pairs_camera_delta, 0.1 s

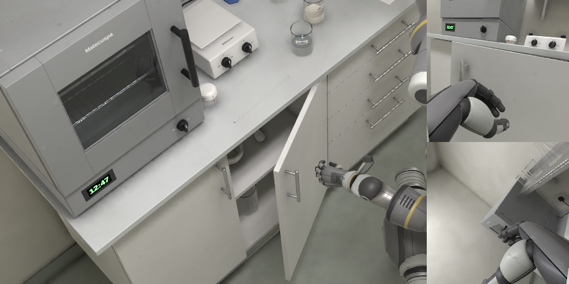R 352 -504 1677, -34 76 -56, -92 -13 37, 81, tips 13 -10 103, 18 89 104, 3 90 105, -11 90 102, -24 88 86. L 355 69 2143, -3 -29 96, 100 4 4, 11, tips 13 -28 104, 18 -51 105, 3 -51 105, -10 -52 102, -23 -53 92. Camera 2532, -13 -61 -78

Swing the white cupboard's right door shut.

R: position x=+0 y=+0 z=+0 | L: position x=-17 y=-34 z=+23 rotation rx=-0.7 ry=+0.5 rz=+4.2 grip=+1 thumb thumb_x=+0 thumb_y=+1 thumb_z=+0 index index_x=+0 index_y=-1 index_z=+0 middle middle_x=+0 middle_y=+0 middle_z=+0 ring ring_x=+0 ring_y=+0 ring_z=+0 little little_x=+0 little_y=+0 little_z=+0
